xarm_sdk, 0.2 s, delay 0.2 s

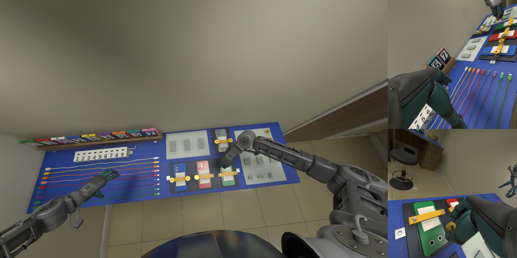R 280 -205 85, 0 0 -100, -59 81 0, 20, tips 15 28 124, 24 62 125, 6 64 125, -10 43 56. L 252 414 155, 0 0 -100, -82 57 0, 96, tips 15 12 123, 21 -106 124, 4 -106 125, -13 -107 122. Base. Head -9 69. Camera 215 -8 864, 36 -5 -93, -15 -99 0
right.set_servo_cartesian([280.1, -205.1, 84.8, 179.9, 0.1, -143.8])
right.set_gripper_position(178)
right.move_thumb(14.9, 28.3, 124.2)
right.move_index(24.2, 62.4, 125.3)
right.move_middle(6.0, 64.3, 125.1)
right.move_ring(-10.1, 43.0, 55.6)
left.set_servo_cartesian([252.1, 414.2, 155.3, 179.9, -0.3, -124.6])
left.set_gripper_position(850)
left.move_thumb(15.0, 12.0, 123.1)
left.move_index(21.1, -105.7, 124.2)
left.move_middle(4.0, -106.2, 125.3)
left.move_ring(-12.5, -106.9, 121.5)
base.move(0.0, 0.0, 0.0)
head.move(-8.6, 68.7)

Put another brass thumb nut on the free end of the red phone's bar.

right.set_servo_cartesian([237.4, -132.0, 83.5, 179.6, -0.1, -126.2])
right.set_gripper_position(46)
right.move_thumb(15.8, 37.2, 122.2)
right.move_index(23.4, 58.3, 124.2)
right.move_middle(5.9, 59.9, 123.6)
right.move_ring(-10.1, 42.3, 56.1)
left.set_servo_cartesian([252.1, 414.2, 155.4, 179.9, -0.3, -124.6])
base.move(0.0, -0.1, 0.0)
head.move(-8.8, 68.7)
